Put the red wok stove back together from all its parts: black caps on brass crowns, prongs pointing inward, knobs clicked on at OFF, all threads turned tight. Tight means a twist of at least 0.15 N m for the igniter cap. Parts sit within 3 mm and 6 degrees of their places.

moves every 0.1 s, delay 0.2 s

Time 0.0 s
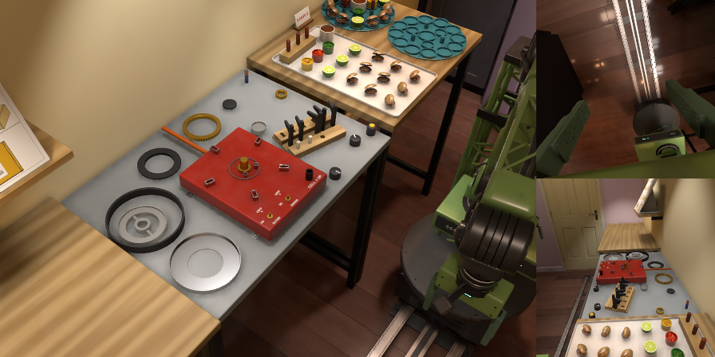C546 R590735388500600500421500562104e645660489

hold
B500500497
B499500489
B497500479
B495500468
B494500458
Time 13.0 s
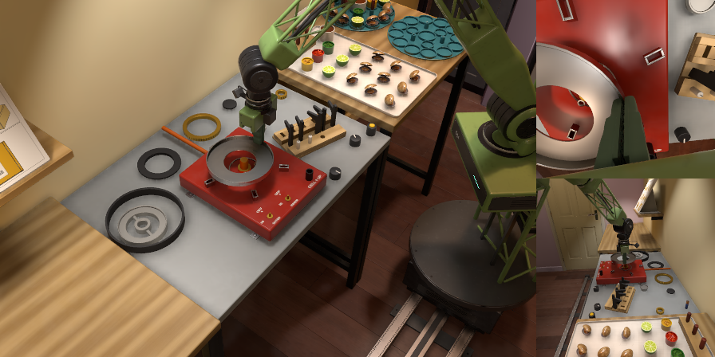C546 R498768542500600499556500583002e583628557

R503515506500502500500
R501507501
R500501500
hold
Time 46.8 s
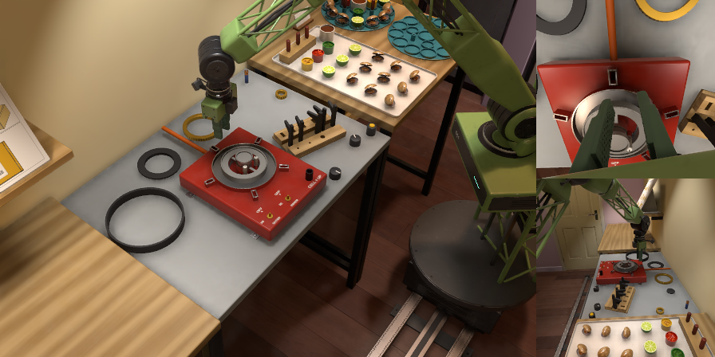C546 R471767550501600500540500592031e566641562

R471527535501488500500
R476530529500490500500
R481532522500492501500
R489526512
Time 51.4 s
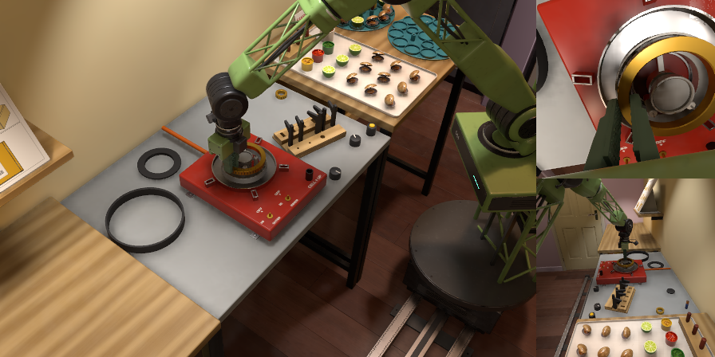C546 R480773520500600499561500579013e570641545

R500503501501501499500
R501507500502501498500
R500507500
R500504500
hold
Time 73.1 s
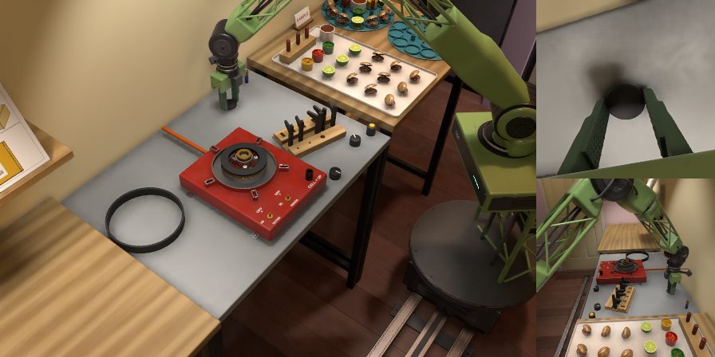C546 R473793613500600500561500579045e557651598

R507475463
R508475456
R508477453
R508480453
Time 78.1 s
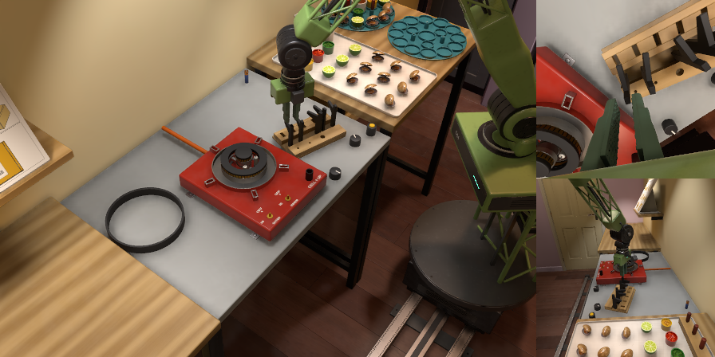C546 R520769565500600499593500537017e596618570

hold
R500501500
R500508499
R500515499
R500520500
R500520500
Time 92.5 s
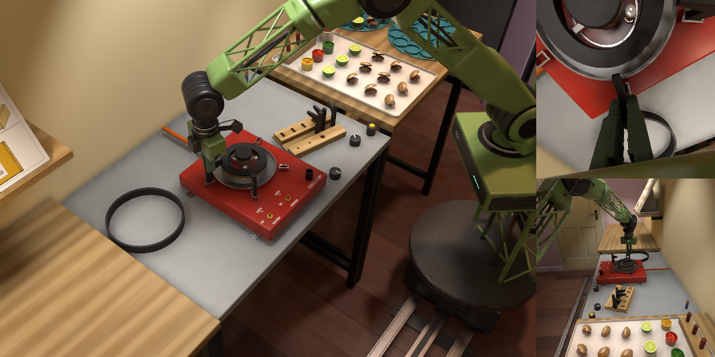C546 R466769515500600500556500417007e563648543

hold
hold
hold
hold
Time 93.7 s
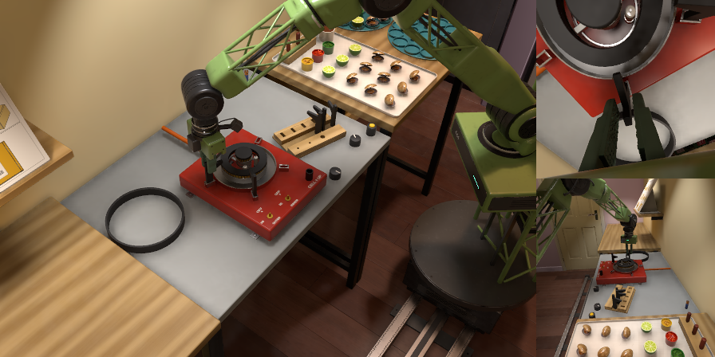C546 R466767515500600500556500417019e563648543

R518476516
R527479525500499500540
R533486531500498500540
R536492534500498500540
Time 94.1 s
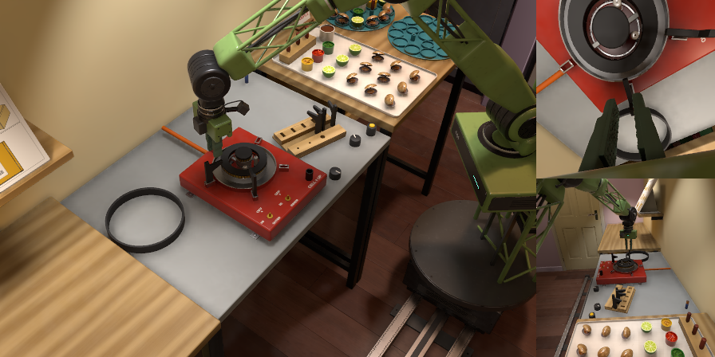C546 R472756521500600500556500417019e570641546

R538496536500499499540
R539499535500499499500
R537502535
R538503535501499500500
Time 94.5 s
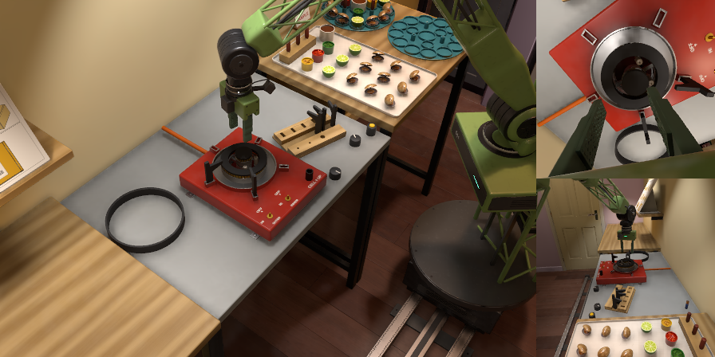C546 R488752536499600499558500419062e582629555

R538505536501499500500
R538506535500498499500
R537507536
R537508535501499499500
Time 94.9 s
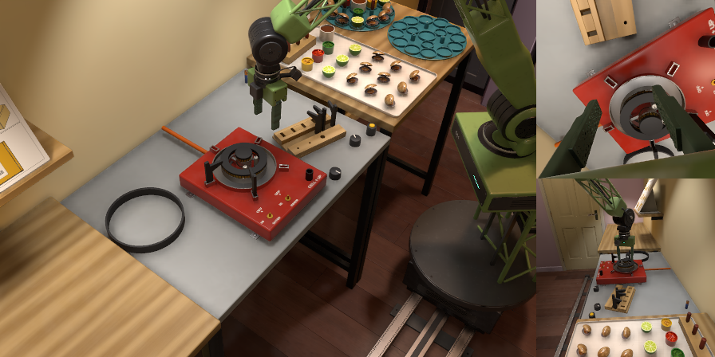C546 R505754551499600500560500420067e594620563

R537509535501499500500
R537510535500498500500
R537510535
R537512534
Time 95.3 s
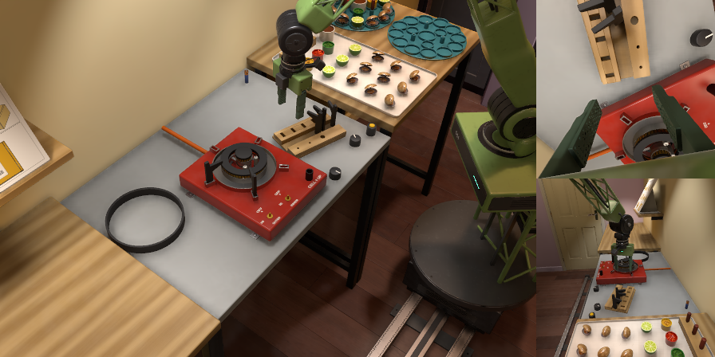C546 R521758567499600500561500421067e603614571

R534513532501499499500
R530513528
R521511519500499500500
R512507511
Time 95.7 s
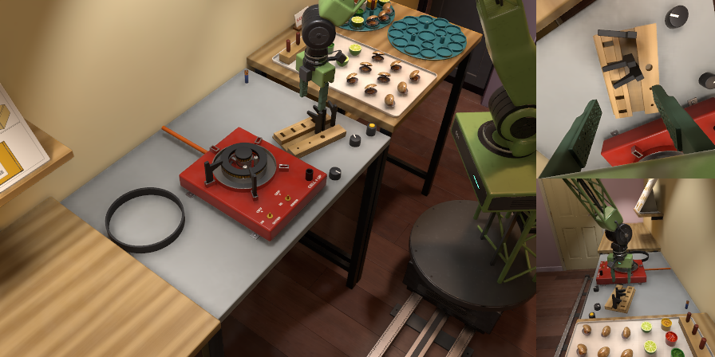C546 R537764582500600500563500422067e609611579

R505504505
hold
hold
hold
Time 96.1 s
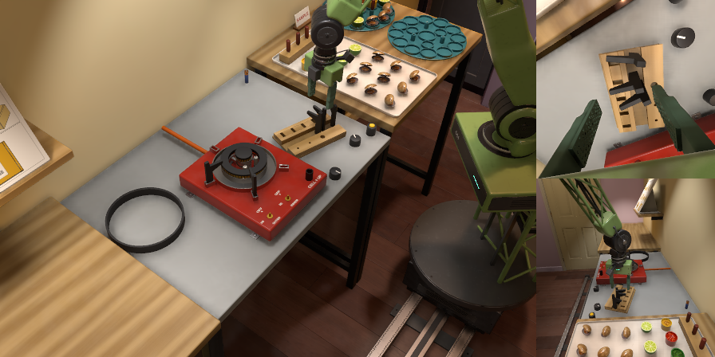C546 R542767586499600500563500423067e611610582

R500508500
R500516500500499500500
R499521500
R500521500
R500517500
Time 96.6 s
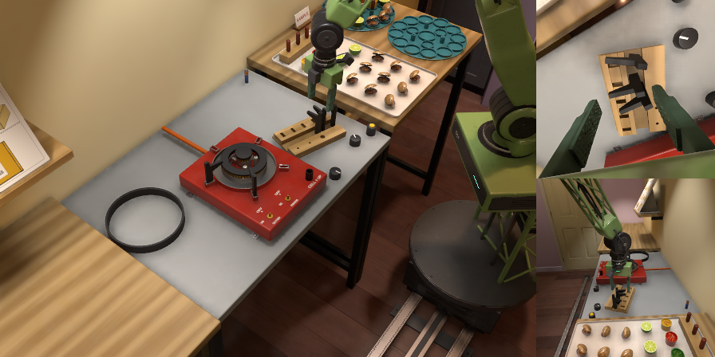C546 R542770586500600500564500423067e608611582

R500511500
R500505500
R500502500
hold
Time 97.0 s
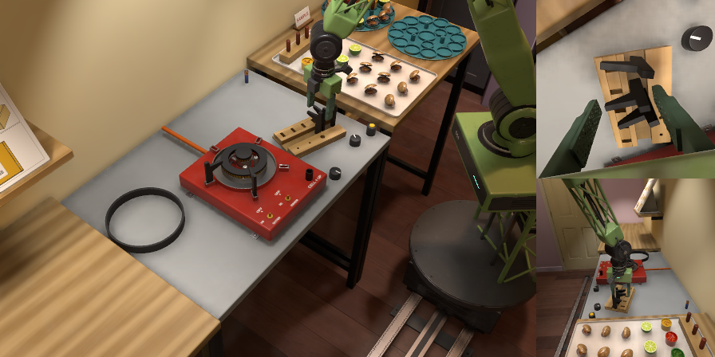C546 R542777586500600500564500423067e601615582

R500500500500500500476
hold
hold
hold
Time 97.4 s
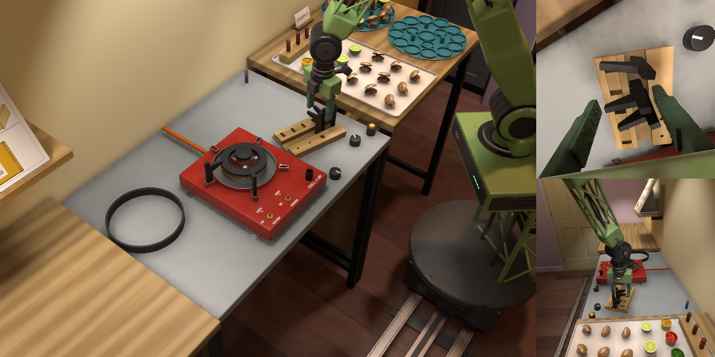C546 R542778586500600500564500423067e601615582

hold
hold
R500500500500500499492
hold
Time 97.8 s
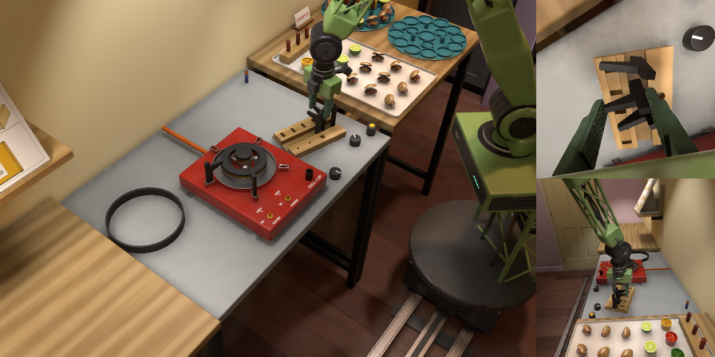C546 R542778586500600500564500423051e601615582

hold
hold
hold
hold
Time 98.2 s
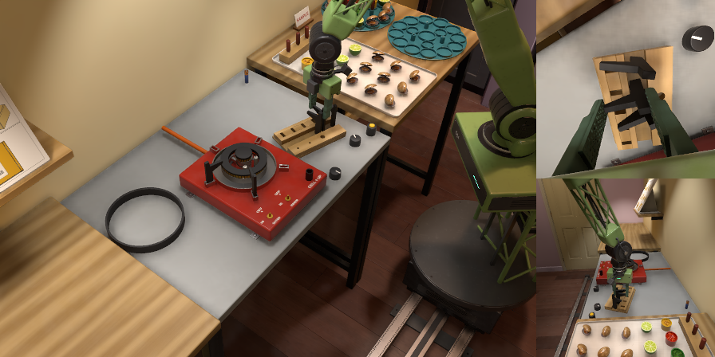C546 R542778586500600500564499423050e601615582

R500491500
R500480500
R501467500
R500458499
R498454496500498500500
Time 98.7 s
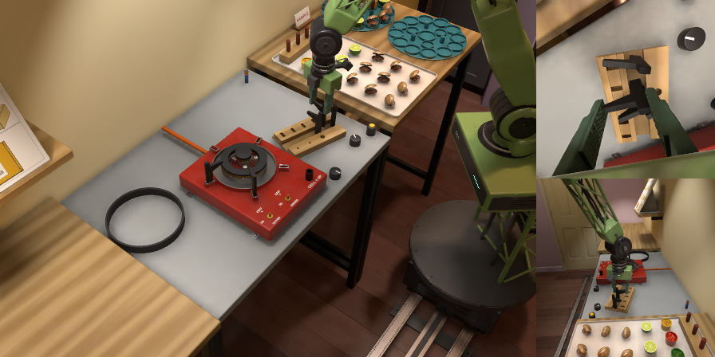C546 R542772586500600500564500423050e604613582

R495456492500496500500
R491464483500493500500
R486473474500489500500
R480483465500486500500
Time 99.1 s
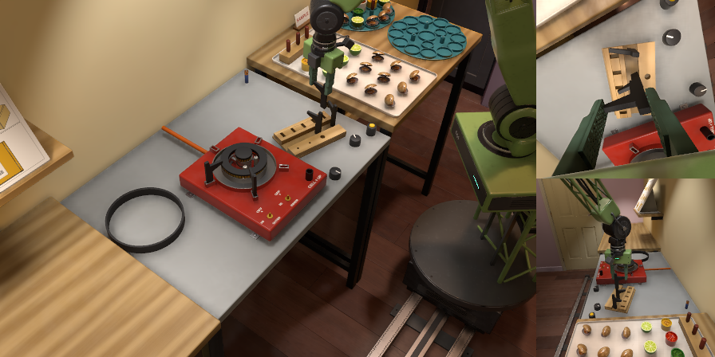C546 R541752584500600500567500426050e619606580

R477492460500483500500
R476499457500482500500
R476505456499482500500
R476509456499481501500
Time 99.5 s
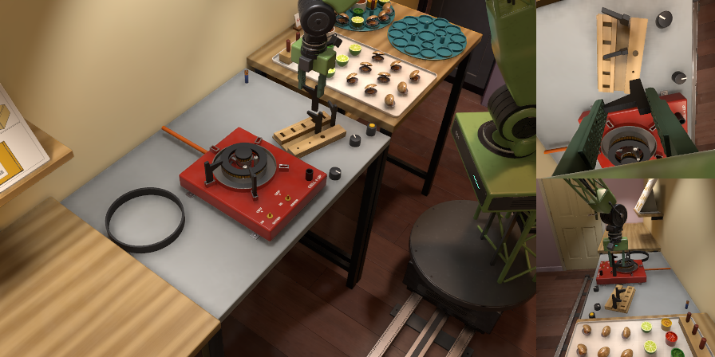C546 R532746568500600501583500444050e619606574

R476512457500481501500
R477515457500482500500
R477518458499483500500
R478519460499483500500
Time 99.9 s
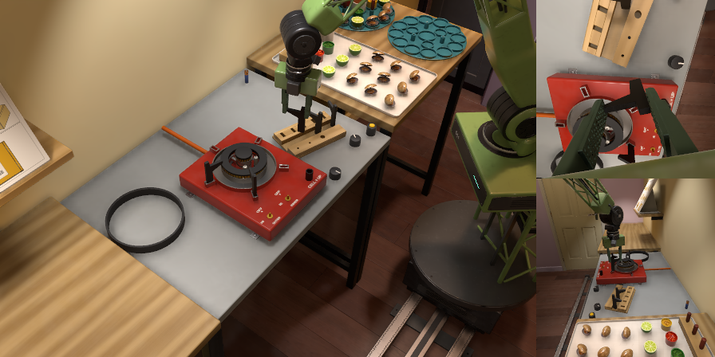C546 R521750548500600501595500469050e609611564

R480519464500485500500
R486517475500490500500
R492512487499494501500
R498505495
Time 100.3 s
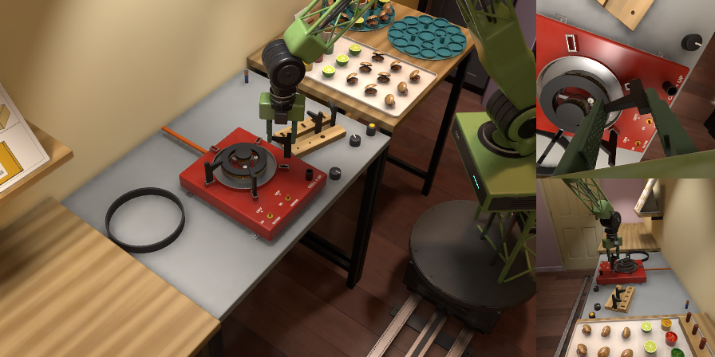C546 R512759531501600501600499493050e597619554

R500501499
hold
hold
R500504500
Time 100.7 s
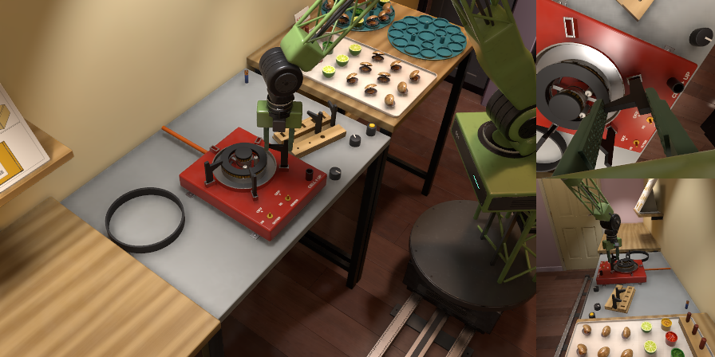C546 R511761529500600500600500496050e594621552

R500509500
R500511500
R501510500
R500508500
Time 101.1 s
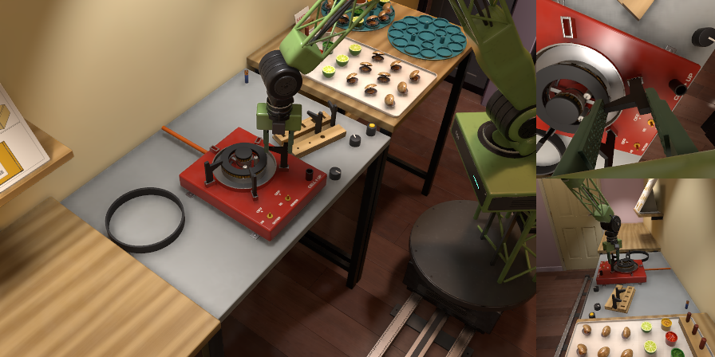C546 R511764529500600500600500496050e593622552

R500505500
R500502500
hold
hold
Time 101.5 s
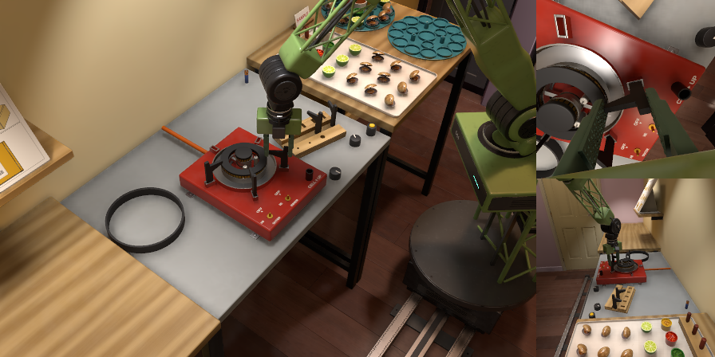C546 R511767529500600500600500496050e591623551

R500501500500500500513
hold
hold
hold
hold
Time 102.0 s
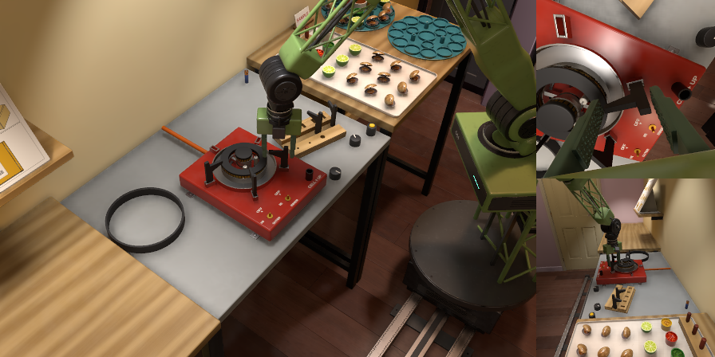C546 R511767529500600500600500496064e591623551

hold
R500492500
R500483500
R502479503500498500500
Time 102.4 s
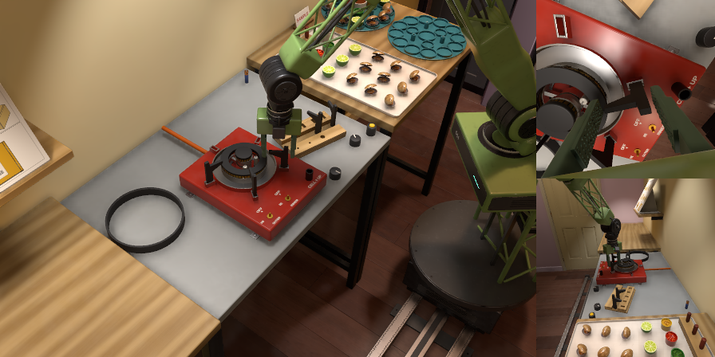C546 R511767529500600500600500496064e591623551

R505480507500496500460
R509484516500491500500
R514488523500487500500
R516495528500485500500
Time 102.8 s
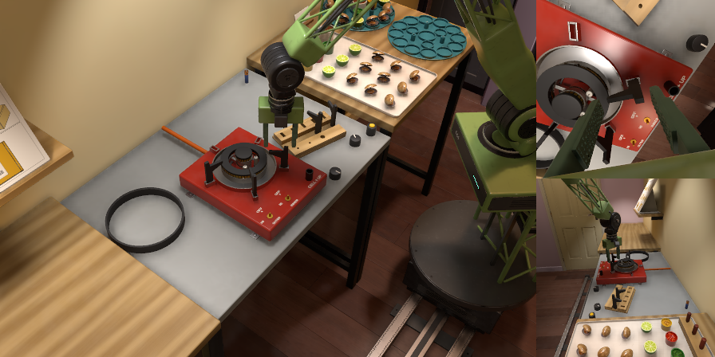C546 R512758532499600500600501501056e596620553

R519499530501483500500
R519502531501483500500
R519504531500483500500
R519506531500483499500
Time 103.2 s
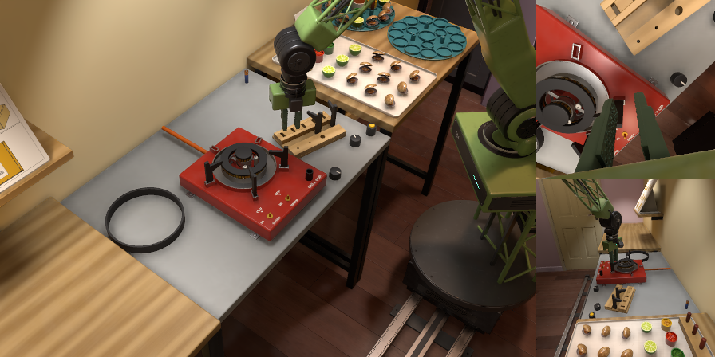C546 R520756544499600500597501526024e603615560

R518508531500483499500
R519508531500482500500
R519508531501482500500
R519511531501483500500
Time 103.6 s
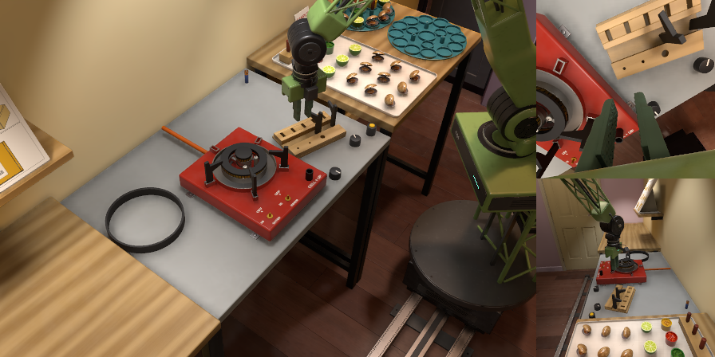C546 R528759558500600499586501550024e607612567

R518513531500483500500
R517512529500484499500
R515512525501486499500
R511512518501490500500
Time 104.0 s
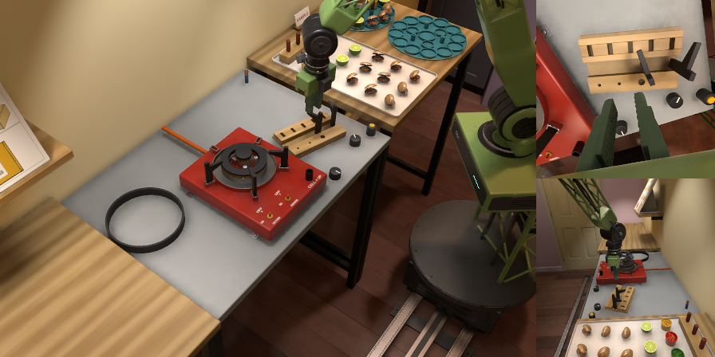C546 R537764572500600499570501571024e609611574

R507509510500494500500
R503505504
hold
R500500500
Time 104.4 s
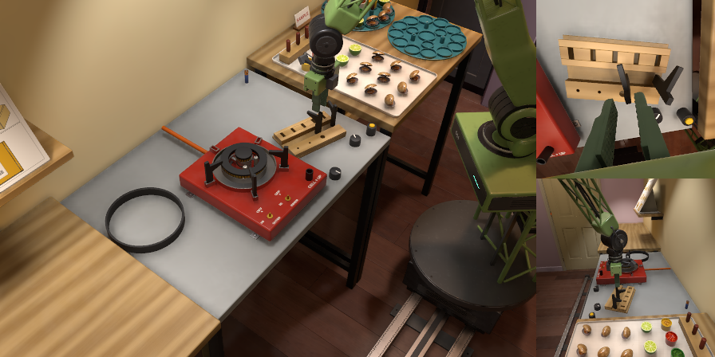C546 R541768578500600500560500580024e608611578

hold
R500501500
R500508500
R500515500
R499520500
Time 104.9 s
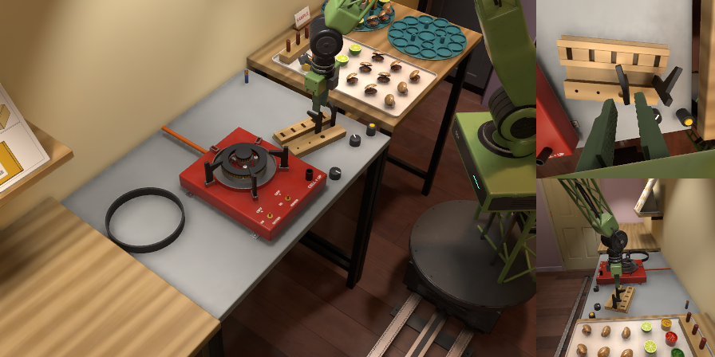C546 R541769579500600500560500580024e608611578

R500520500
R500517500
R500511500
R500505500
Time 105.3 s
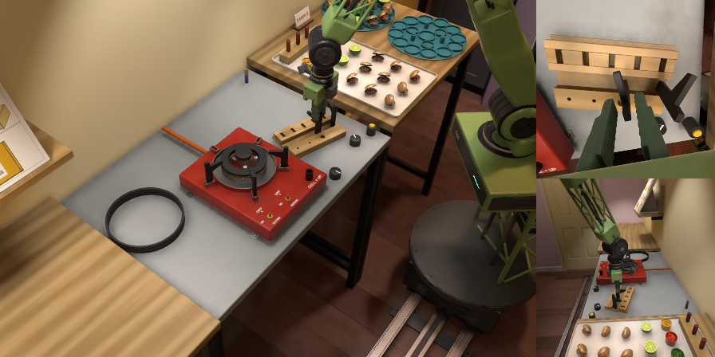C546 R541778579500600500560500580024e601615578

hold
hold
R500500500500500500476
hold
hold
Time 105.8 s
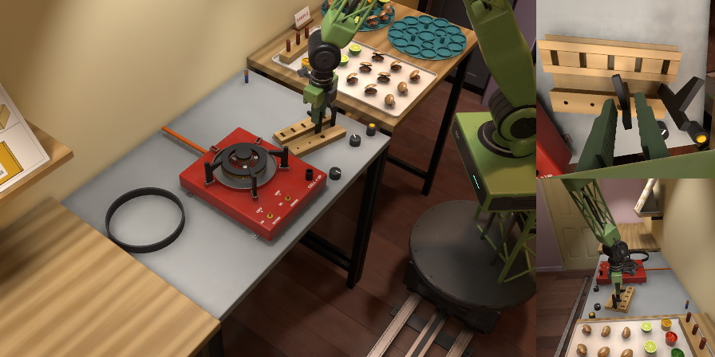C546 R541780579500600500560500580024e599616578

hold
hold
hold
hold
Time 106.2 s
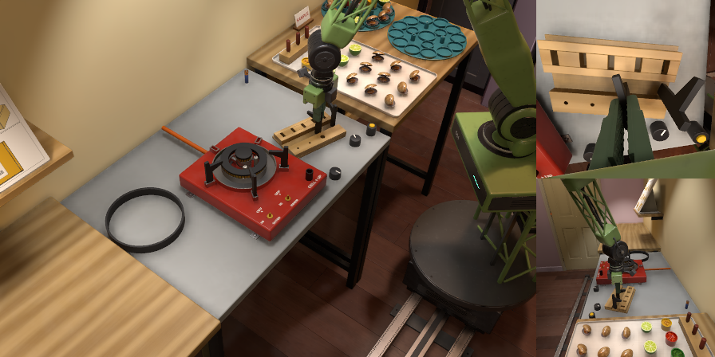C546 R541780579500600500560500580007e599616578

hold
R500491500
R500482499
R498476498500497500500
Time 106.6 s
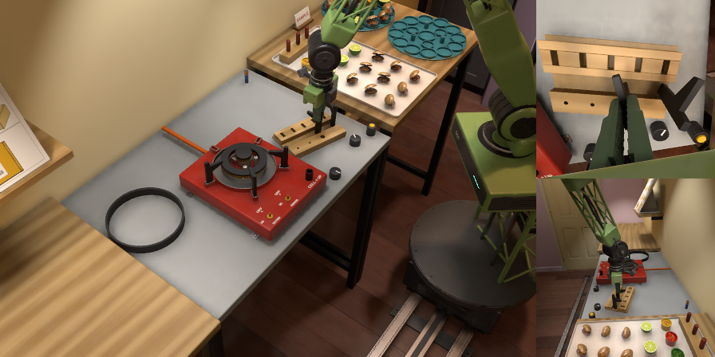C546 R541780579500600500560500580007e599616578

R494475497500493500500
R491478495500489500500
R487483493500485500500
R485488492500482500500
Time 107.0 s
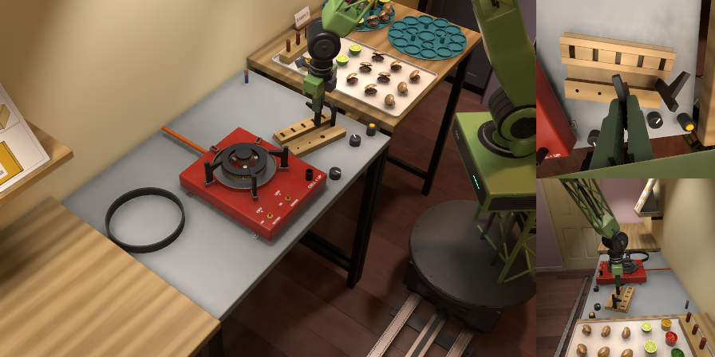C546 R539769578500600500554500584007e606612577

R485490492500482500500
R486492492500483500500
R485493492500482500500
R485494492500482500500
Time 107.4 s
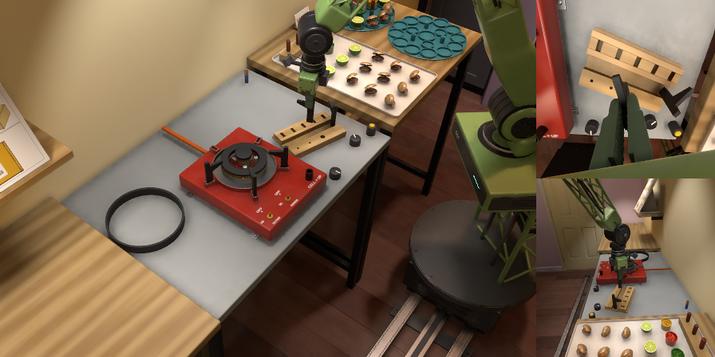C546 R533764574500600500530500596007e607612576

R485495492500483501500
R485496492500483501500
R486496492500482500500
R486497492500482500500
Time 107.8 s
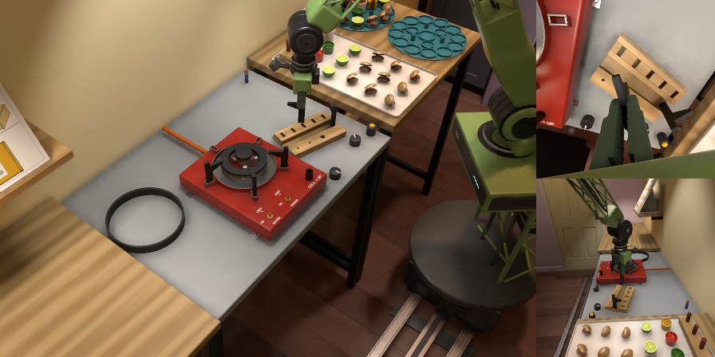C546 R526761571500600500503500600007e605613574

R485497492500482500500
R485497492500483500500
R485497493500483500500
R486498493500482500500
